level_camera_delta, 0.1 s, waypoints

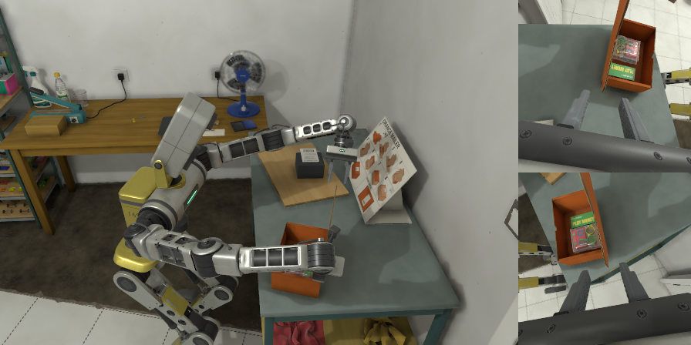R 175 883 757, 14 83 54, 96 1 -26, 45. L 286 886 1172, -15 81 -57, -97 -1 25, 45. Base. Camera 1131, 0 59 81, 100 0 0

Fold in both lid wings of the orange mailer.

R510540510498499500484 L490530480500500499485 B500500500
